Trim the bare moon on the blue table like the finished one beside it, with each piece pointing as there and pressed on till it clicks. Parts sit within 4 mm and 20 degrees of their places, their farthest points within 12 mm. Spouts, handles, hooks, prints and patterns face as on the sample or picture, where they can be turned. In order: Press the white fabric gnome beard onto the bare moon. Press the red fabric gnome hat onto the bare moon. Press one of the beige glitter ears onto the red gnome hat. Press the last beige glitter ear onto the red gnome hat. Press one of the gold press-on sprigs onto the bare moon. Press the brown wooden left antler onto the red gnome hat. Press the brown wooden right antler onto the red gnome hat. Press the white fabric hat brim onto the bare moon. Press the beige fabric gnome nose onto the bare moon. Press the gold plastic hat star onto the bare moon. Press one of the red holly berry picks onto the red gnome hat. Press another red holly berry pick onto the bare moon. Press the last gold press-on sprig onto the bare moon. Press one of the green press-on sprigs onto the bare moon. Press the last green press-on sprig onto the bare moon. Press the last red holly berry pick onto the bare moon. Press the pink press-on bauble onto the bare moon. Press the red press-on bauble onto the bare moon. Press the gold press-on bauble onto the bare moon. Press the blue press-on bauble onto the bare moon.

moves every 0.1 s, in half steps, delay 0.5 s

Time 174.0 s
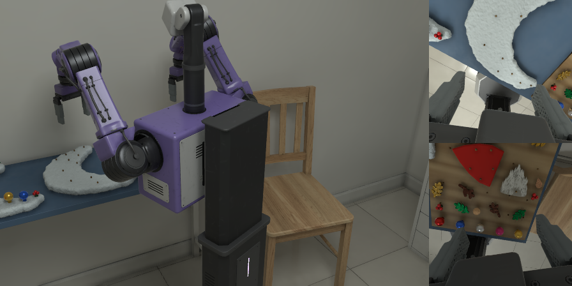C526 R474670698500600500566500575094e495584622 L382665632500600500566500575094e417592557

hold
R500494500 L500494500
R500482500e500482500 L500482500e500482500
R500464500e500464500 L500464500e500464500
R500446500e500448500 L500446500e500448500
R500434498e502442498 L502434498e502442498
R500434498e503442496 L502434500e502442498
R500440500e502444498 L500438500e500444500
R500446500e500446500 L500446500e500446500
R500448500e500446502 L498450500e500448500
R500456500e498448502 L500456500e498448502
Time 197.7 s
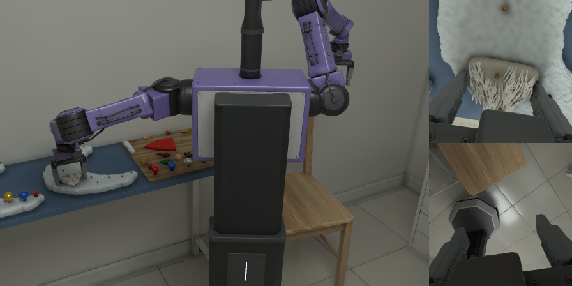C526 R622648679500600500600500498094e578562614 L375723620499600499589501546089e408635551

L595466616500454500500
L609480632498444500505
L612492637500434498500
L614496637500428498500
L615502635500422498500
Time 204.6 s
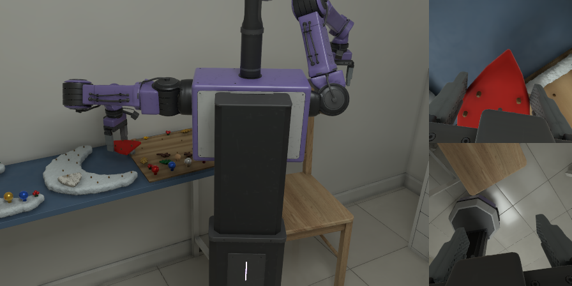C526 R622648679500600500600500498094e578562615 L402714671501600500550500587087e399629593

L379514429500536502500
L409518447
L448516470
hold
hold
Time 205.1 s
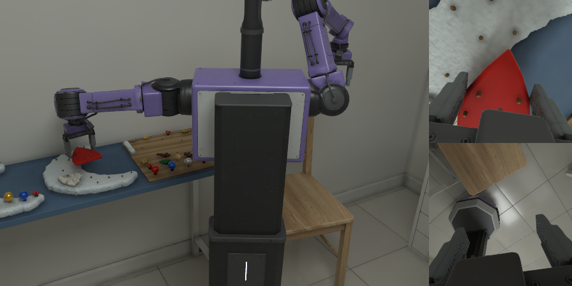C526 R622648679500600500600500498094e578563615 L370714653501600500585499553087e399630579

hold
hold
hold
hold
hold
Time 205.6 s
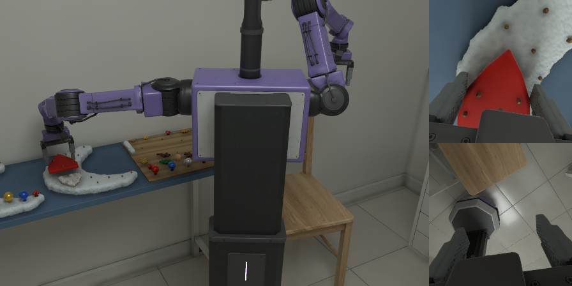C526 R622648679500600500600500498094e578563614 L358717646500600500589500546087e399631579

hold
L502500500
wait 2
L500510502
L499520504
L499528504
L498526502
L498522500
L500518500
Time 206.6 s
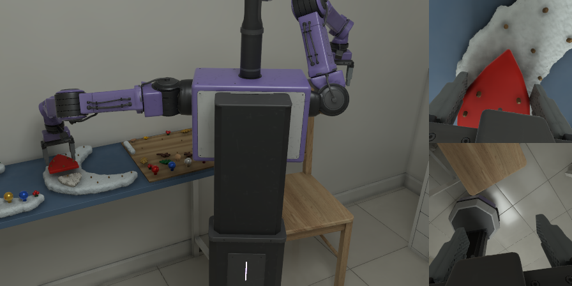C526 R622648679500600500600500498094e578563614 L359717646500600500589500546087e399631579

hold
L500508500500500500500
R500500500
hold
hold
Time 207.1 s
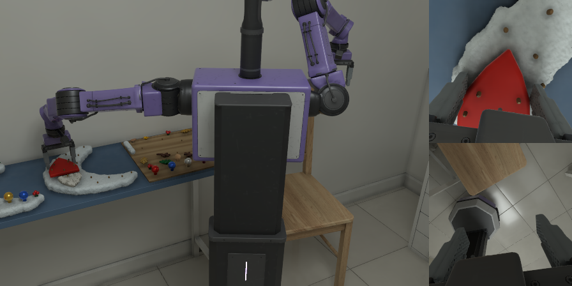C526 R622648679500600500600500498094e578563614 L358722646500600500589500546087e399631582

L500514500
L500522500
L500524500
hold
hold
hold
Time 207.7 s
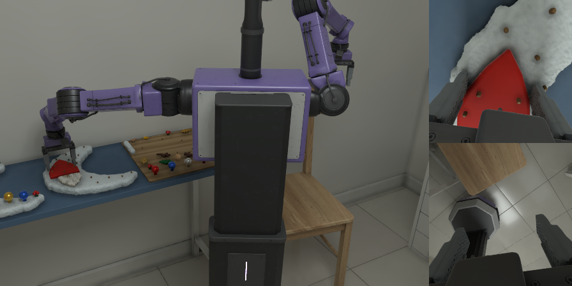C526 R622648679500600500600500498094e578563614 L358723646500600500589500546087e399631583

L500512500
L500502500
L500500500
L500500500500500498510
hold
hold
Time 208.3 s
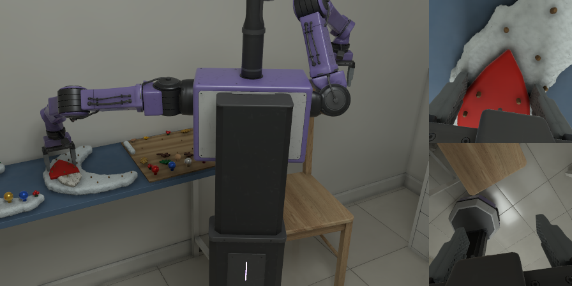C526 R622649679500600500600500498094e578563615 L358723646500600499589500546087e399631584

hold
L500494500
L500474500
L505452507502502500500
L532442539504508503500
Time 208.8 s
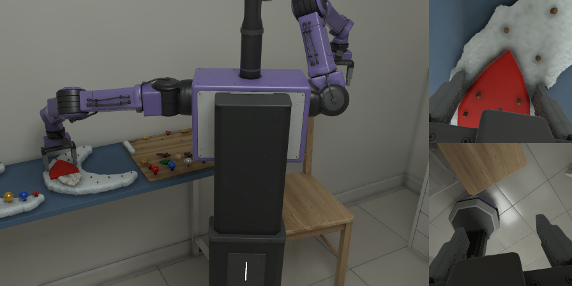C526 R622648679500600500600500498094e578563614 L358723646501600499589500546094e399631583

L563446575506518503500
L590462609509528505500
L604478627514534504460
L611492635516540504460
L613498635518544503460
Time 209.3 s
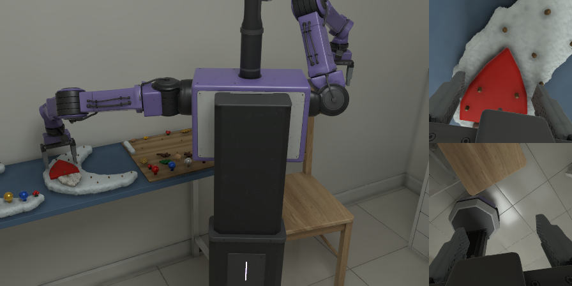C526 R622648679500600500600500498094e578563614 L359717648500600500589499545094e399631580

L613502633520546503476
L613504633520546501500
L613506633520544501500
L613510633518542499500
L611516631516536498500
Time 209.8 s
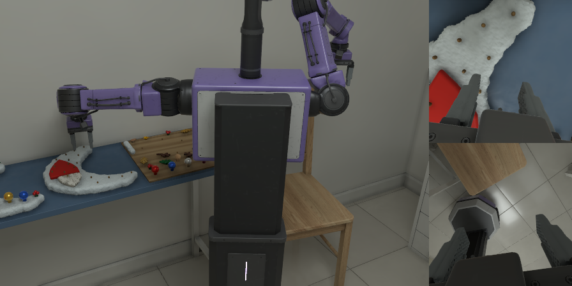C526 R622648679500600500600500498094e578563614 L380712673498600509598500522052e399630590

L606520624512530498500e542508608
L588526601510520500500
L565528575506512499500
L536522542
hold
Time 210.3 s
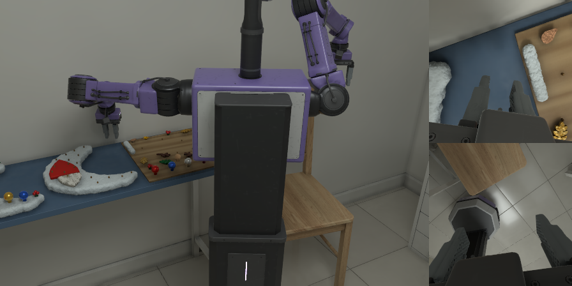C526 R622648679500600500600500498094e578563614 L404714700503597522600499491030e402628610

hold
hold
hold
hold
L500514500500498502500
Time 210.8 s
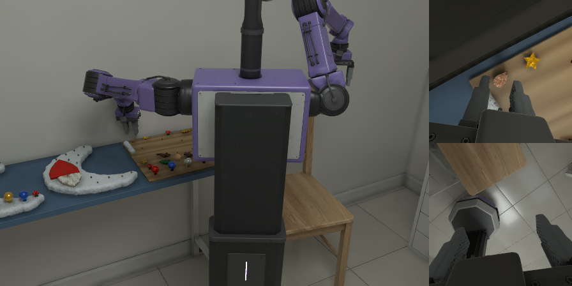C526 R622648679500600500600500498094e578563614 L417719715506597525598499481030e409630625

L500528500502496502500
L500542498
L500544500
L500536500
L500526500
hold
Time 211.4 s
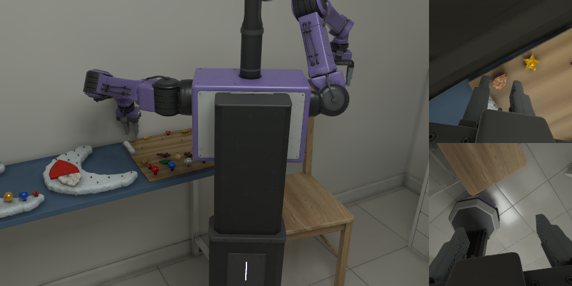C526 R622648679500600500600500498094e578563614 L417720715505596526598500482030e410631625

hold
hold
L500500500500500500470
hold
hold
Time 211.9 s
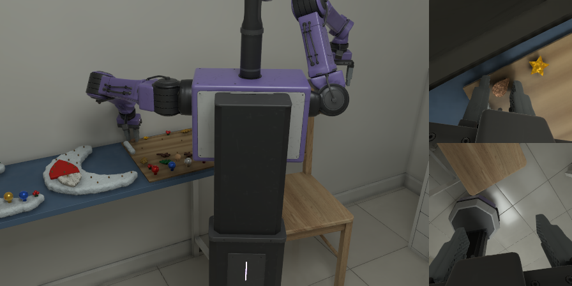C526 R622648679500600500600500498094e578563614 L417727715504596526599500483030e411633627

hold
hold
hold
L500476498
L497452493500498500500
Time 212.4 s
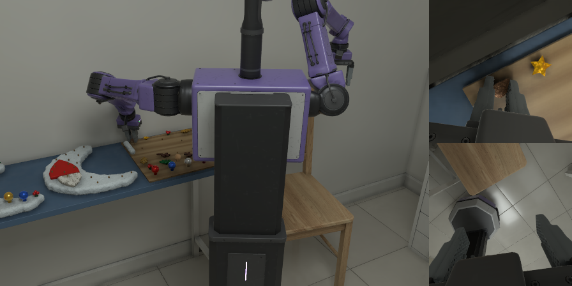C526 R622648679500600500600500498094e578563614 L417728715504596527599500483018e411633627

L472434461500488500500
L443436424498476500500
L416448388498462500500
L403460372498452500500
L398472363500442500500
L396478362500438500500
L396482360498432500500e485514360
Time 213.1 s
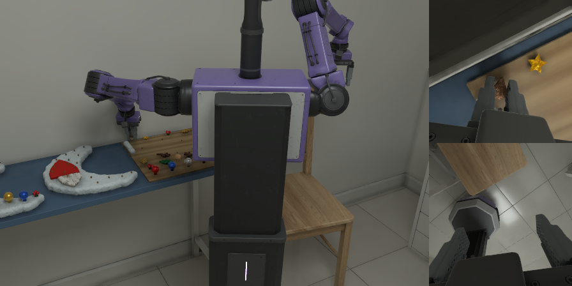C526 R622649679500600500600500498094e578563614 L415720712503596527599501486018e407629620

L394484360498432500500
L392488358498430500500
L392490358500432500500
L394492358498436500500
L396494358498440500500
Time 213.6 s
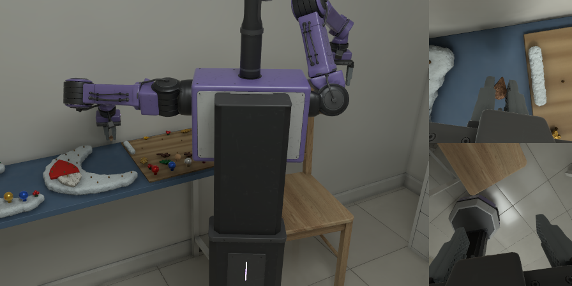C526 R622648679500600500600500498094e578563614 L394712686494596527597500523018e399630590

L398498361498448500500
L403502368500456500500
L420510390500472500500
L440516418500484502500
L467514454
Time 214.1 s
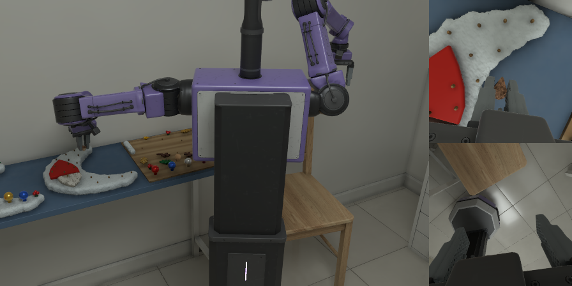C526 R622648679500600500600500498094e578563614 L372710657483596520576500565018e401631566

L485508479
L497502495
hold
hold
hold
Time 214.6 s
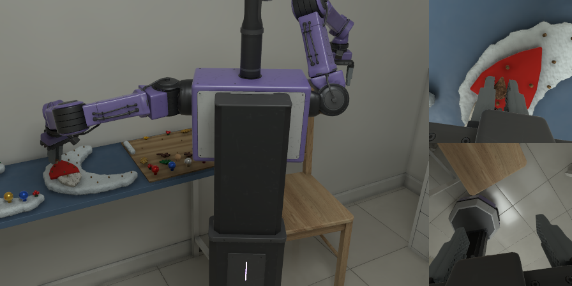C526 R622648679500600500600500498094e578563614 L355711634479596516558500582018e406632555

L500500502500514498500
L499500504500530498500e502516498
L499498504500554500500
L499498504500568500500
L499500504500568500500
L500500502500556500500
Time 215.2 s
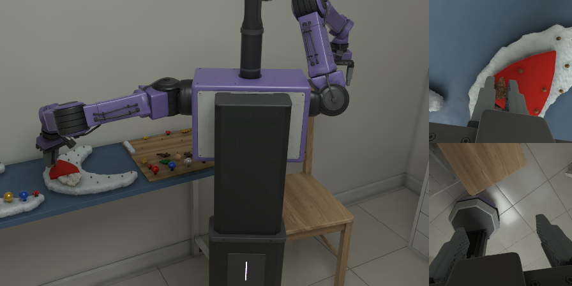C526 R622648679500600500600500498094e578563614 L354712632478596515557500582018e406632555

L500500502500534500500
hold
hold
hold
hold
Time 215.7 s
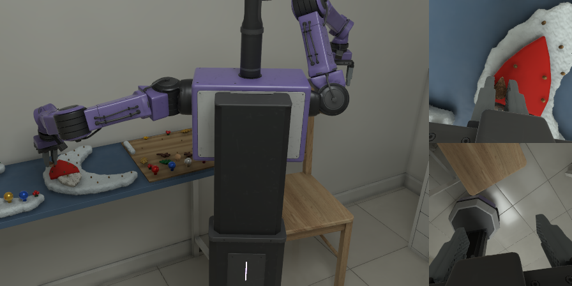C526 R622648679500600500600500498094e578562615 L354712633486597522584500554018e407635554

L502510500502500500500
L502522500502498500500
L500528500
L500528500
L500522500
L500518500
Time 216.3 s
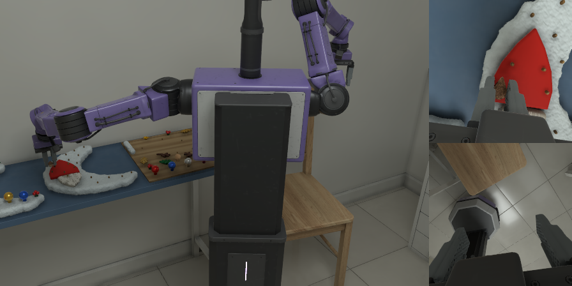C526 R622648679500600500600500498094e578562615 L354712633488597523589500545018e407636554

L500510500
hold
hold
hold
hold
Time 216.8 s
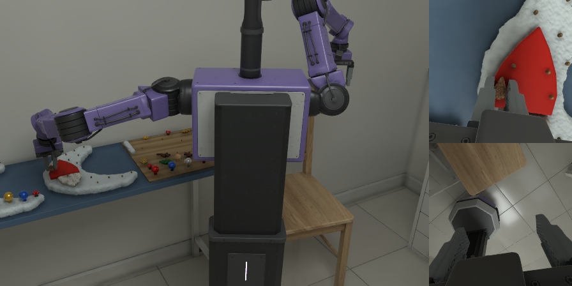C526 R622648679500600500600500498094e578562615 L354717633488596524589500545018e406636556

L500500500500500500510
L500500500500500500509
hold
hold
L502496500
L502480500
